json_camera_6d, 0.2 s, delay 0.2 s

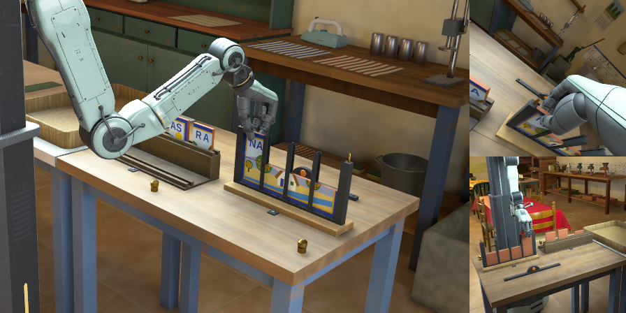R 53 -62 1715, 0 94 35, 70 -25 67, 3, tips 20 44 148, 31 65 150, 9 67 150, -14 52 67. Base. Camera 718, 7 -93 -35
{"arm": {"position": [0.053, -0.062, 1.715], "rotation": [-0.719, -0.242, 0.652, 0.695, -0.255, 0.672], "gripper": 0.003, "thumb": [0.020, 0.044, 0.148], "index": [0.031, 0.065, 0.150], "middle": [0.009, 0.067, 0.150], "ring": [-0.014, 0.052, 0.067]}, "base": [0.000, 0.000, 0.000]}

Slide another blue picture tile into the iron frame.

{"arm": {"position": [0.053, -0.062, 1.716], "rotation": [-0.718, -0.242, 0.653, 0.696, -0.256, 0.671], "gripper": 0.007, "thumb": [0.019, 0.042, 0.147], "index": [0.031, 0.066, 0.150], "middle": [0.009, 0.069, 0.150], "ring": [-0.014, 0.052, 0.067]}, "base": [0.000, 0.000, 0.000]}
